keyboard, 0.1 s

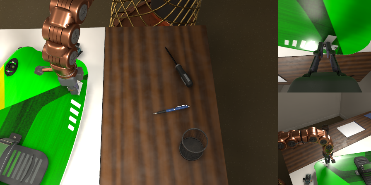R -240 1018 540, 0 100 1, 2 -1 100, 9. Camera 1082, -1 89 46, 100 1 0

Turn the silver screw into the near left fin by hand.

> r1 e12 x2
